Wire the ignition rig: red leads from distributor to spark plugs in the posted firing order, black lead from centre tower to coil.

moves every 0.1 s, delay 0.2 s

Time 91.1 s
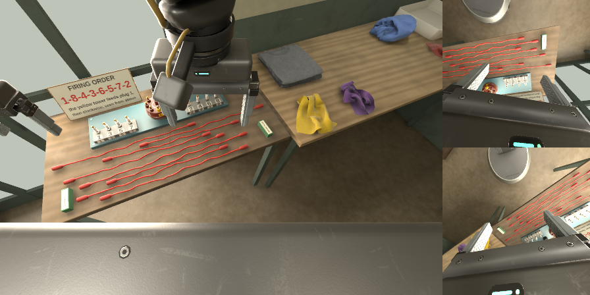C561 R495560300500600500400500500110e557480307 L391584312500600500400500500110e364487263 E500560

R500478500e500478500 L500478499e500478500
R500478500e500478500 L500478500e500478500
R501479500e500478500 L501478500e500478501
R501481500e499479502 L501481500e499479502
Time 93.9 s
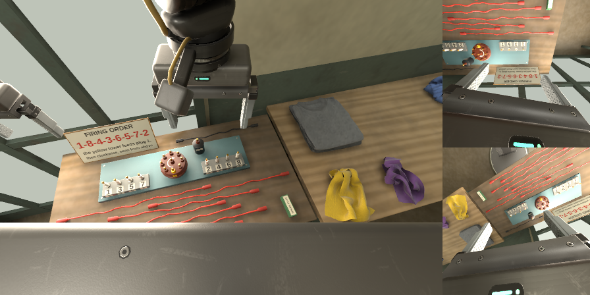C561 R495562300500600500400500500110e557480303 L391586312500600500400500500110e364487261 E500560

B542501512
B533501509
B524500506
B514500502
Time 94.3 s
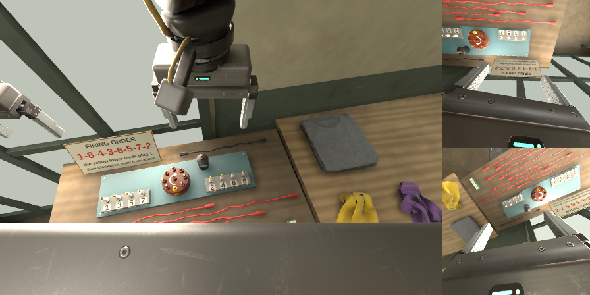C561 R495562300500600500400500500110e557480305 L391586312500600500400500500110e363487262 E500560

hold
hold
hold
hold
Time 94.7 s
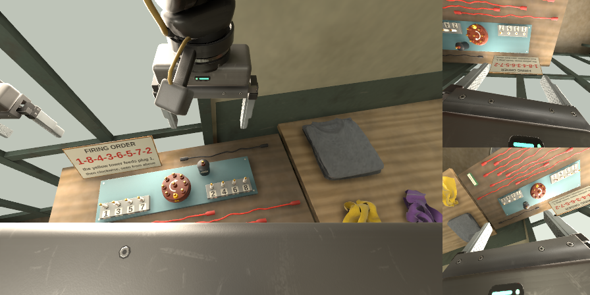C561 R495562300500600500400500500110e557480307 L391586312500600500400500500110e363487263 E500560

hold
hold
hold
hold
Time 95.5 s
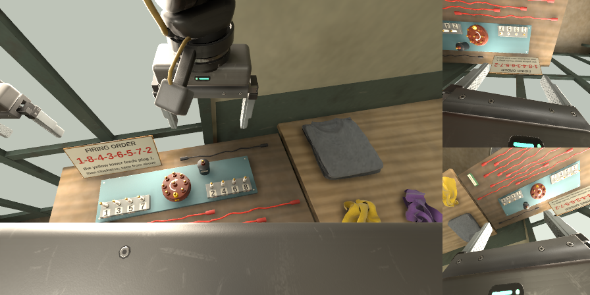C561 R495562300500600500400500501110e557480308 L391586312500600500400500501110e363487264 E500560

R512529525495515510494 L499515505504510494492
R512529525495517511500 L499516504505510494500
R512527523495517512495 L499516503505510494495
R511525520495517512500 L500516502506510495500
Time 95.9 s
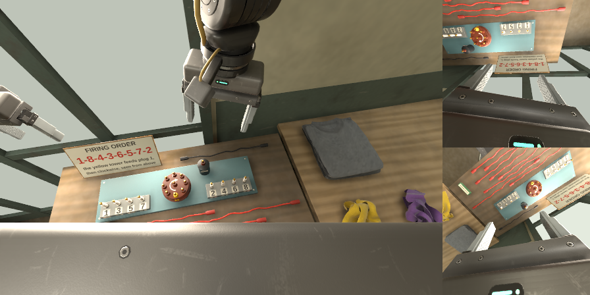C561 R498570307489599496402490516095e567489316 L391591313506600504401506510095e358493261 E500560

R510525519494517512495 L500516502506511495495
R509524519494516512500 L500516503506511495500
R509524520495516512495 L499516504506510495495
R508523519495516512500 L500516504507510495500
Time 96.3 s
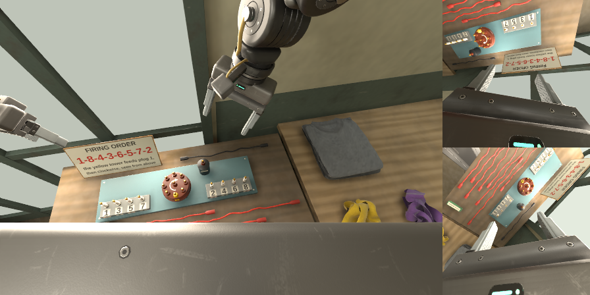C561 R503582317470595493413475543085e583505323 L391598314516598511405513527085e352503258 E500560

R508522518494516512495 L501516504507510496495
R508522517495516513500 L502515503507510496500
R508522517495516513495 L502515503507510496495
R508522516495516513500e532535490 L503516504508509497500
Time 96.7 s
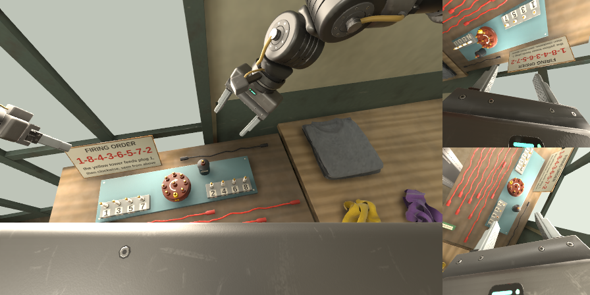C561 R506591324453588494429466562075e598520324 L391604316524596517410515542075e346514254 E500560

R507521516495517512495e531534489 L504516505508509497495
R507521516495517512500 L504516504509509497500
R506520516494516512495 L504515504509509497496
R507521515494516512500 L506516505509509498500
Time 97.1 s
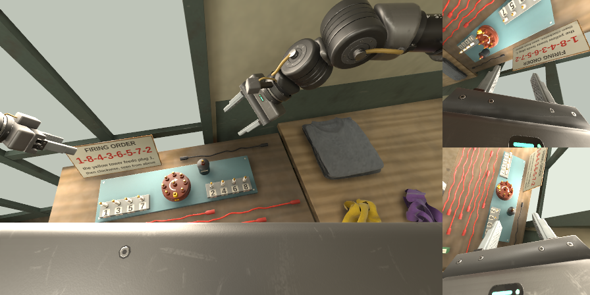C561 R508598330440580500449461577065e611535321 L392609317531593522416515553065e343524250 E500560

R507521515494517512495 L508516506510509499495
R508522515494517512500 L509516506510508499500
R508521516494517512495 L510515506510507500495
R508521515494517511500 L511515507511507500500
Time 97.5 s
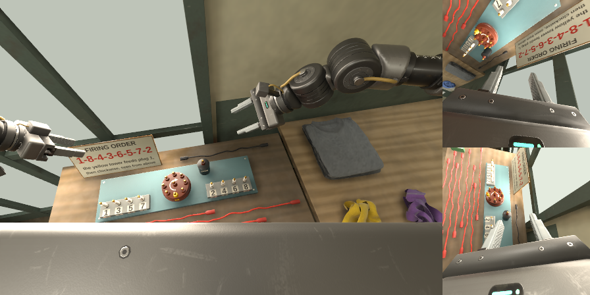C561 R511608337427568510477462590055e621550315 L395617320537587531425509566056e341534247 E500560

R507521514494517511495 L513515507511507501495
R507521513493516511500 L514516507511507501500
R508521513492517511495 L515516508512506501495
R509521513492517510500 L516516509512506502500
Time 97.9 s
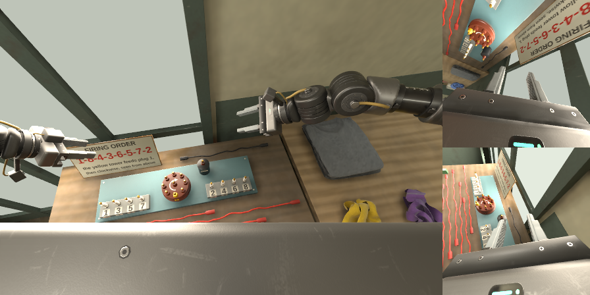C561 R514616343422558522504469595045e627563308 L399623322541583539432498574046e340540247 E500560

R508520513492517510495 L518515510512505503495
R508520513492517510500 L520516510511504504500
R508520512492517509495e501521487 L521517510511504504495
R509520512494518508500e500519488 L522517511511503505500
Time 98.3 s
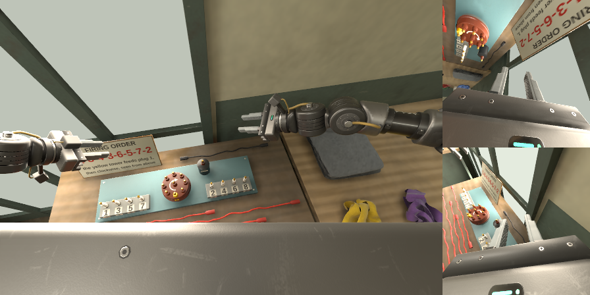C561 R517625348420550534530482594035e629574302 L406629326542577549439484577036e340551246 E500560

R509519511495519507500e498521488 L522517512510503506500
R509519510494520506500 L523516513509502506500
R509517510494520505500 L523516514508501507500
R509518510494520505500 L524517513507501507500
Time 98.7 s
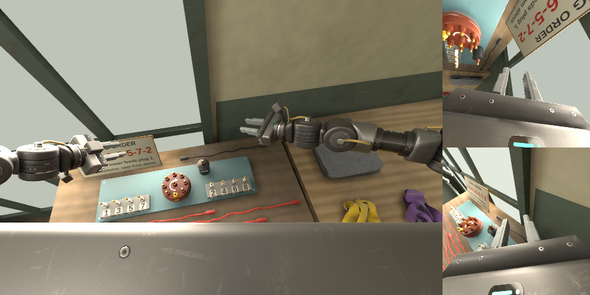C561 R521633353426545550553495584030e630582297 L415637331539572557444469577031e344570246 E500560

R509519510493519505500 L523518513506501508500
R509519510492519504500 L522518513506501508500
R510519511492519503500 L522518514505500508500
R510519510492519503500 L521518514503499508500
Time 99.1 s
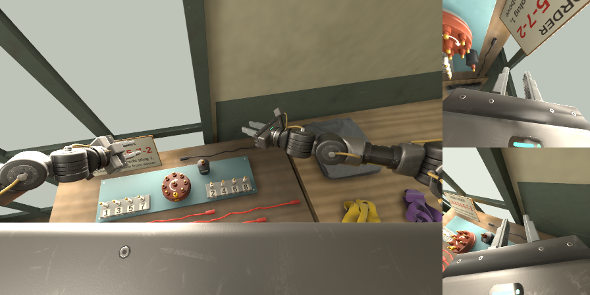C561 R525640357438546563574507567030e627591293 L424643336533570564449456574031e351589249 E500560

R510519509491519502500 L521519514502499509500
R511518508491519502500 L521519515501499509500
R511518508492519501500 L521520514500499509500
R511518508492520501500 L520521515499499510500
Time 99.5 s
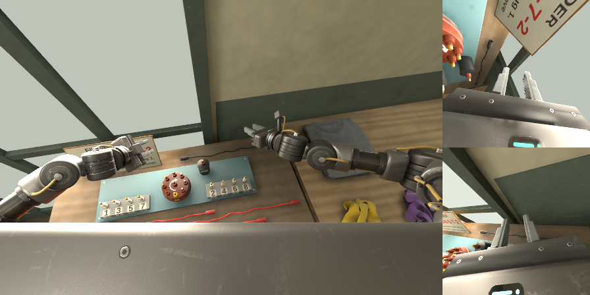C561 R528647360452551571587516547030e623597292 L431650341525570567454448572031e362604252 E500560

R510518508492520501500 L520522514498499511500
R510517507492519501500 L519523515497499511500
R511517507492519500500 L519524515495499511500
R511517506491519500500 L517524514493499511500
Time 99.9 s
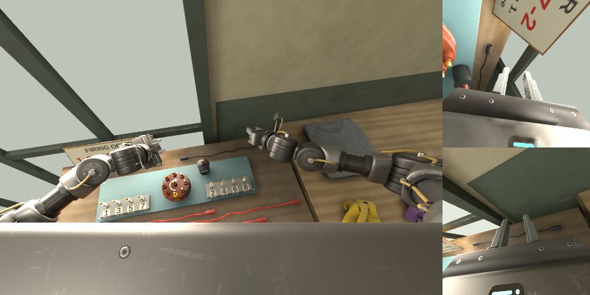C561 R533654364471559575596521520030e618603292 L439658347515573566460443572031e375616258 E500560

R511518506491520500500 L516522513492499510500
R511517506492520500500 L513521510491499510500
R510517505492520500500 L512520509491499509500
R510516505492519500500 L510519507490499508500
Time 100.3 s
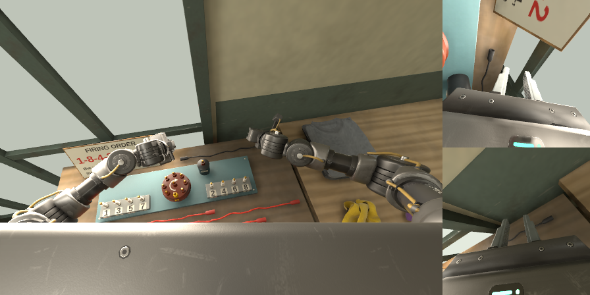C561 R537662366492569572597523488030e611608292 L447669353501581559468445577031e389622267 E500560

R510516504492519500500 L509518506489499508500
R510516504492520500500 L508517504489499507500
R510516504492520500500 L507516504489499507500
R510516503493520500500 L505514502488499506500
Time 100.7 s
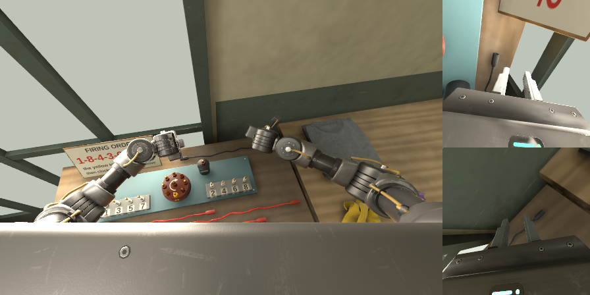C561 R541668368508575565591521464030e601615290 L450676356492587548473452583031e403627274 E500560

R510516502493520500500 L505513500488500505500
R510515502493520500500 L505513499488500505500
R510515502493520500500 L504512498488500505500
R509515501494520499500 L503510497487500504500
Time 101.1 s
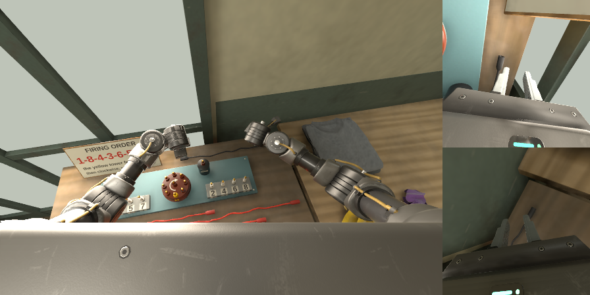C561 R546675370526582550575515436030e589621290 L453682356484593532476465591031e417629278 E500560

R509515501494520499500 L502509496487500503500
R509515501495520499500 L502508495487500503500
R509515501495521500500 L502508494487501503500
R509515500496521499500 L501507492487501502500
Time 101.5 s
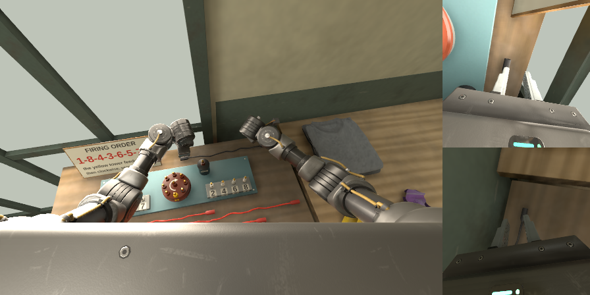C561 R549682370538586534555508417030e579622292 L454687355479597515478480595031e428628283 E500560

R509515499496520499500 L501506493487501502500
R508512500497517498500 L500506493489501501500
R506510500497514498500 L501504494491501501500
R503505500498508499500
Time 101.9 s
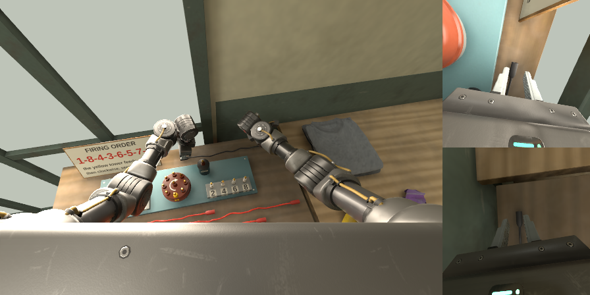C561 R553688370547587517530502404030e568619297 L455690352476597498480497598031e435626288 E500560

hold
hold
hold
hold
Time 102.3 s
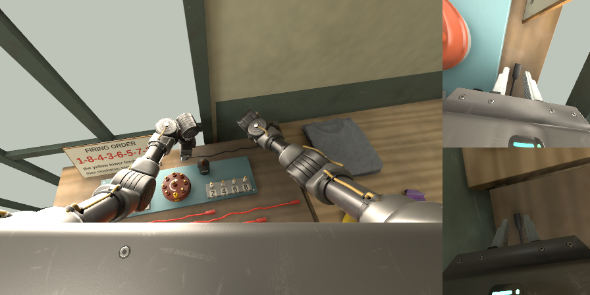C561 R554690370549587510520500402030e563616300 L455691351475597492480503598031e438624290 E500560

R501505500500500500491 L500505501500500500490
R501511500 L500510502500501500500
R501516500 L500516502501502500500
R500518500 L500518501
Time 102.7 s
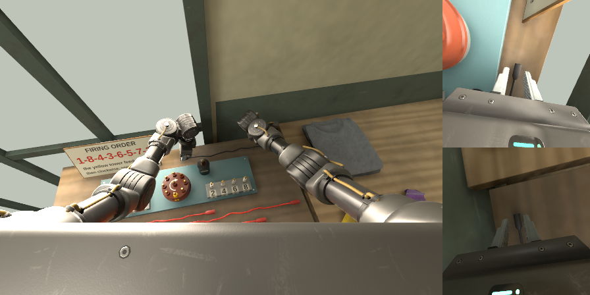C561 R555691370549587510520500402030e562616300 L455692351475597492480503598028e438624290 E500560

R501516499 L500517500
R500512499501500500500 L500512500
R500507500 L500506500
hold
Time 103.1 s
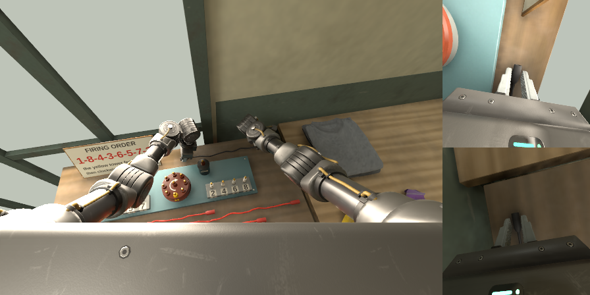C561 R555698370549587510520500402021e558615302 L455698352475597494482502598021e436623293 E500560

R500500500500500500500
hold
R500500500500500500479 L500500499500500500479
hold
L500500500
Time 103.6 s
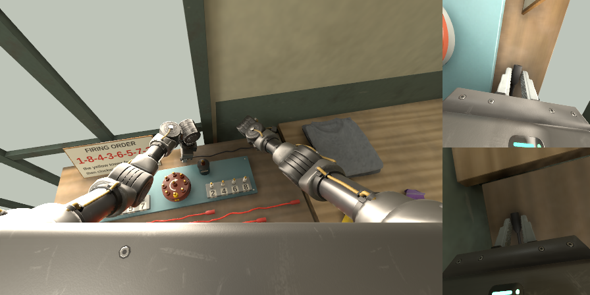C561 R555699370549587510520500402021e557614302 L455699352475597494482502598021e436622293 E500560

hold
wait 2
R500496500500501500500 L500497500501500500500
R500493500501502501500 L500493500502499500500
R500489499504504502500 L500489500504496500500
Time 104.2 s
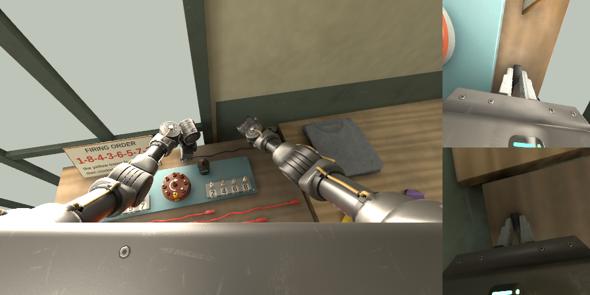C561 R555699370549587510520501402016e556614302 L455699352475597494482502598016e436622293 E500560

R501487497508507503500 L501487500507494499500
R501487496511510505500 L501487500509491498500
R500487497512512506500 L501487501511489497500
R499488497513513507500 L500488502511488497500
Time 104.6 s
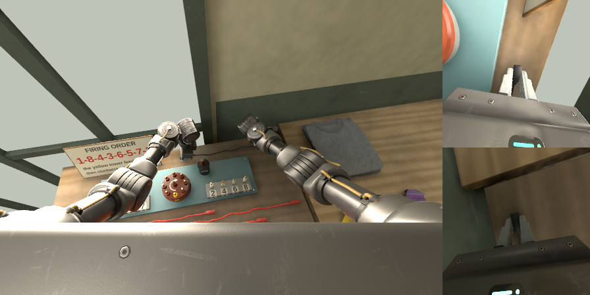C561 R555695370547587512514506401016e562617299 L455695352476597498478497597016e435625289 E500560

R499488497513514507500 L500488502511488496500
R499489497513514508500 L501488502511489495500
R498489497512514508500 L502487502511489494500
R499489496512514508500 L502486502510490493500
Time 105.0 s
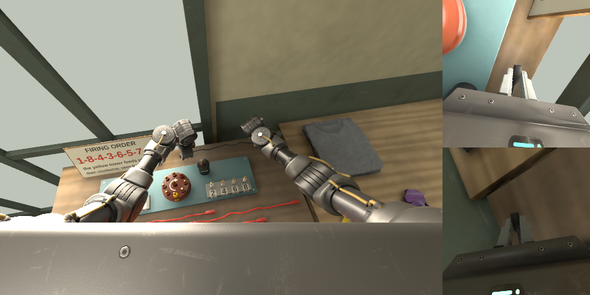C561 R555690369542588520496524403016e569622293 L455690353479597509462484591016e431629283 E500560

R498489496513514508500 L503485503510490493500
R498489496513514509500 L503486503509491492500
R497489496513513510500 L503485503509491492500
R497489497512513510500 L503485502509491491500
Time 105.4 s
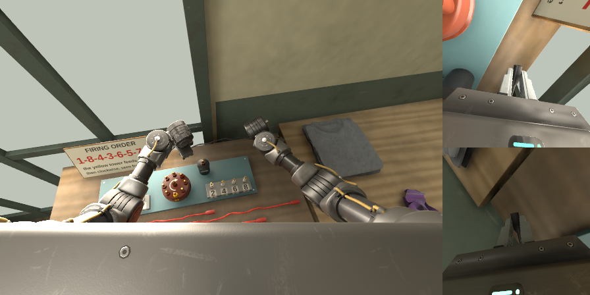C561 R554686367537589528474538411016e574625288 L456685354486597520448476582016e428631276 E500560

R497490496512512509500 L504484502510492491500
R496489496513512510500 L504485502510492491500
R496489496513511510500 L504484503510493490500
R495489497514511511500e506505487 L505484503510493489500
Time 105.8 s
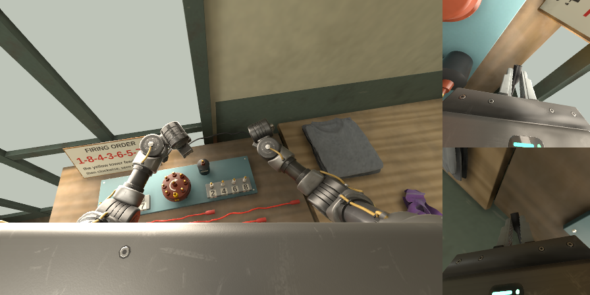C561 R552681366531588537453548425016e578627283 L458679355495595531436473571016e426634270 E500560

R495490496513511511500e505505487 L506485503511493489500
R494489496513510512500 L507485503511493489500
R493489496513509512500 L507486503511493488500
R491489496513509513500 L509486503512493488500
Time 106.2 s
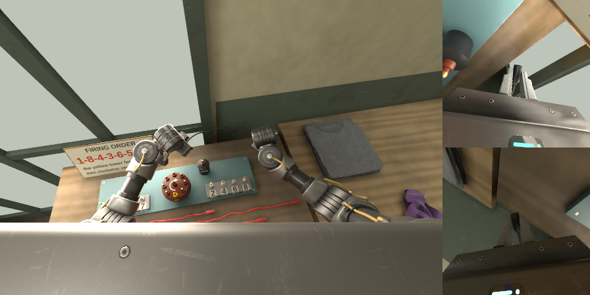C561 R551677364524584548436551443016e581629278 L460673356504590544425474561016e423635265 E500560

R490489495513508514500 L510487503513493488500
R489488496513507515500 L512488502513493487500
R488488495512506515500 L512489501514492487500e477496493
R488488496512505515500 L513490501514492487500e484498493
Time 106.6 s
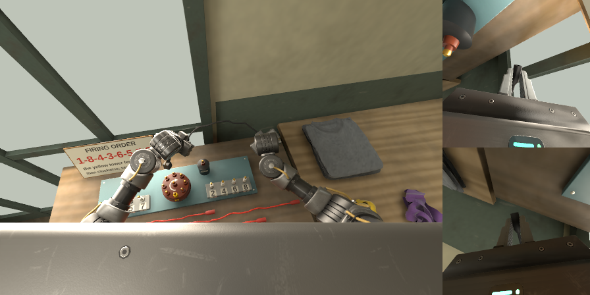C561 R547673363517578560421547461016e583632271 L463667357512580558416477549016e415635261 E500560

R487488496511505515500 L513491502515492488500e495501490
R486489496511504516500 L514492502515493488500
R486488495510503517500 L515493502515492489500
R485488495510502517500 L515493501516492489500
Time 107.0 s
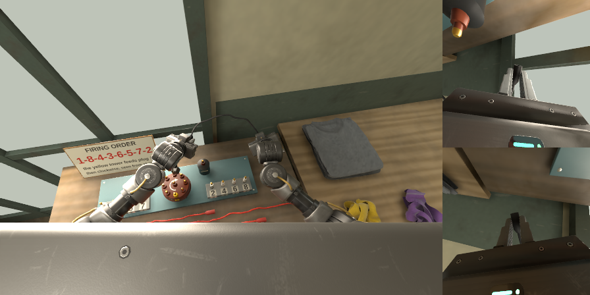C561 R543668361507571570411536473016e581635261 L468664358518567572409485538016e409634258 E500560

R484488495509502516500 L516493501517493490500
R484489495509501516500 L516495501517494490500
R485490496508501515500 L515496501515495491500
R488492497506500512500 L511497501512496493500
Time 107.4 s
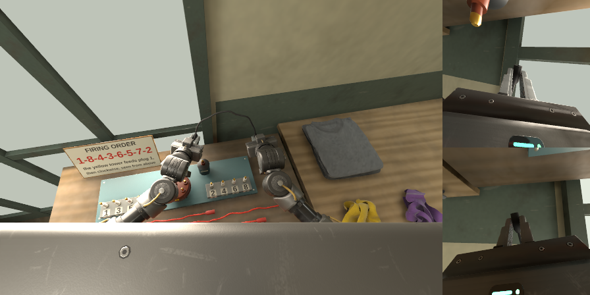C561 R537663359494560580403516481016e579637251 L474660358519544588403493524016e416637251 E500560

R492494498504500508500 L508497500508497496500
hold
L502499499502499499500
L500500500
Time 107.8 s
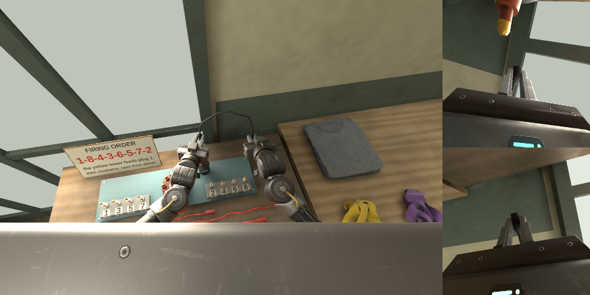C561 R532660358486551585401501483016e579638246 L479659359517527595402499518016e423638248 E500560

R499500500500500500500
hold
hold
hold
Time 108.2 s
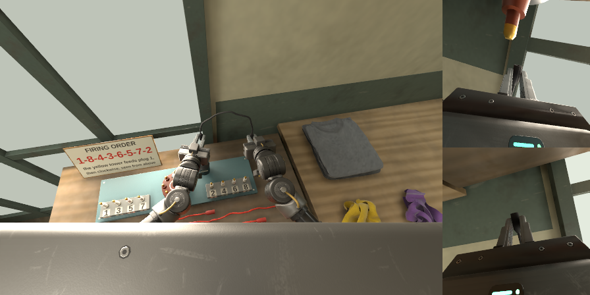C561 R532660358485550585401500483016e580638246 L479659359516525595401500517016e424638247 E500560

B495500493
B486500482
B476501468
R502497495 L502497496 B466501455
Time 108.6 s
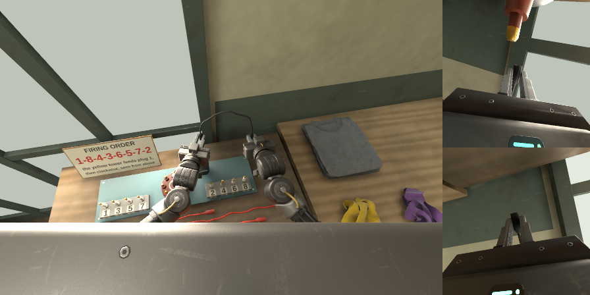C561 R531660358485550585401500483016e579638245 L479659358517526595401500517016e424638246 E500560

L502497496500501500500 B458502445
R502498497 L502498497 B451503436
B446504430
B442504426
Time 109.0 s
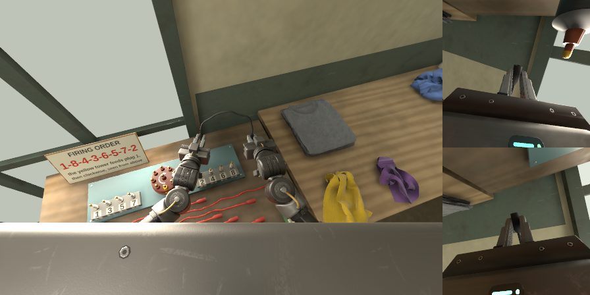C561 R532660358485550585401500483016e579638250 L479659359517526595402500518016e423638248 E500560

B441504425
B441504425
B442504426
R499500500 B446504431
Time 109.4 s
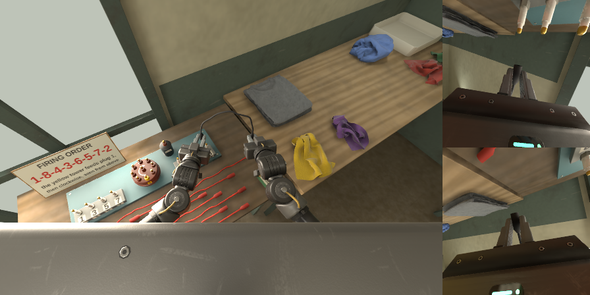C561 R532659358485550585401500483016e579638252 L480659359517526595402500518016e423638248 E500560

B452503438
B459502449
B467502458
R498501502 L498501502 B477501470
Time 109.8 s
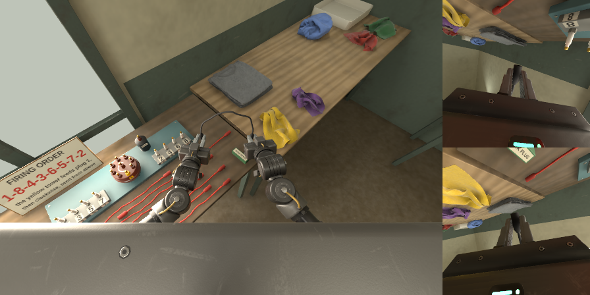C561 R532659358485550585401500483016e580638247 L480659359517526595402500518016e424638248 E500560

B486501483
R498501503 L498502503 B495501496
L498501502 B500501507
R499501502 B501501518
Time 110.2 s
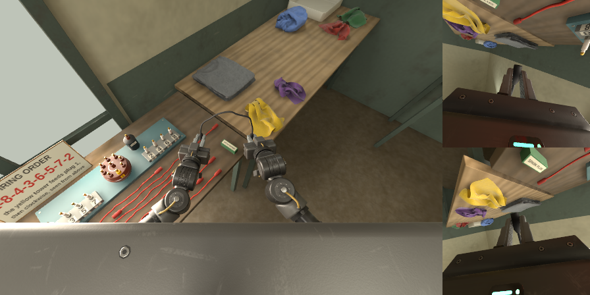C561 R532659358485550585401500483016e579638247 L479659359517526595402500518016e424638248 E500560

B500501529
R499499499 B500501540
L499499498500499500500 B500501550
R498500500 B500501558
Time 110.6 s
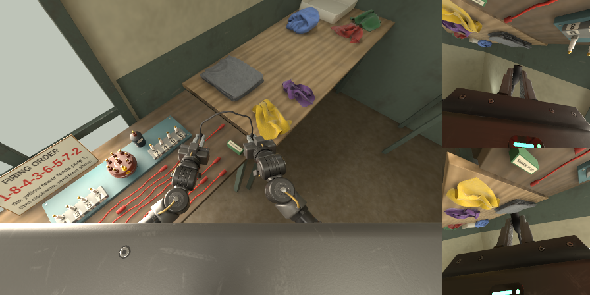C561 R531660358485550585401500483016e580638244 L479659358517526595402500518016e424638248 E500560

B500501564
L499500501 B500501570
B500501576
L499500499 B500501579
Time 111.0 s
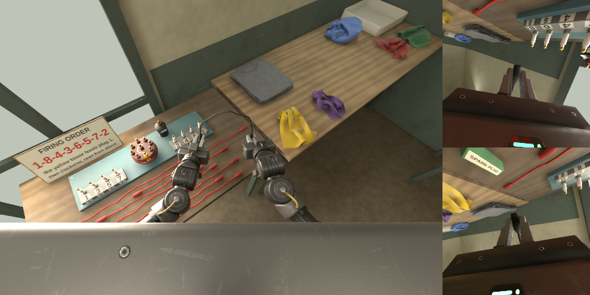C561 R531660358485550585401500483016e580638244 L479659358517526595401500517016e425638249 E500560

R499499500 B500501579
B499501579
R500500500 B499501578
B499501576
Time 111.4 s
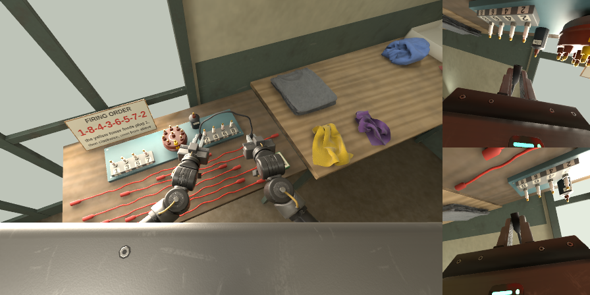C561 R531659358485550585401500483016e579638246 L479659359517526595401500517016e424638247 E500560

B500501571
B500501564
B499501557
R501500500 B499501548
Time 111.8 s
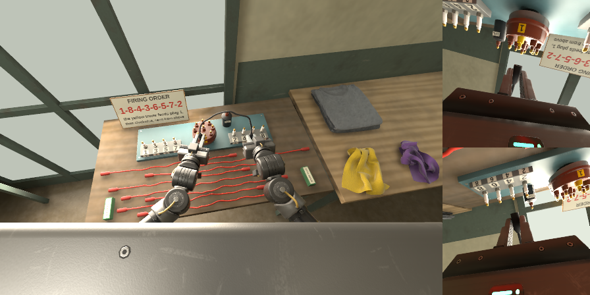C561 R531659358485550585401500483016e580638244 L479659359517526595401500517016e425638249 E500560

L501499499 B499501539
B499501529
R501500500 L502500500 B499501518
hold
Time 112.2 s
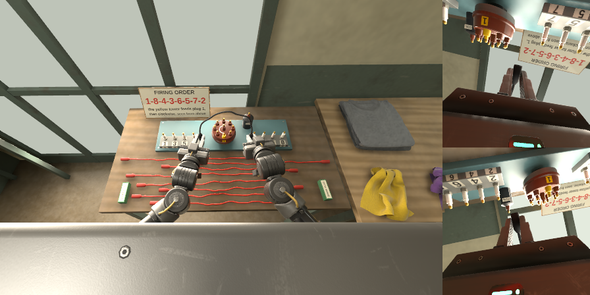C561 R531659358485550585401500483016e579638246 L479659358517526595401500517016e424638247 E500560

R502500500
L501499501
hold
hold
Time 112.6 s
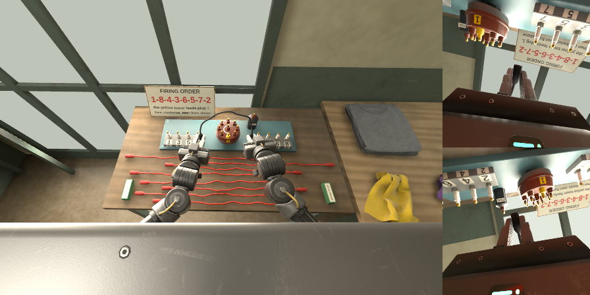C561 R531660358485550585401500483016e579638246 L479659358517526595401500517016e424638247 E500560

hold
R502500508 L506500504500502500500 B500500500
R505500518 L514499509500504499500
R508500533 L525499518500507499500
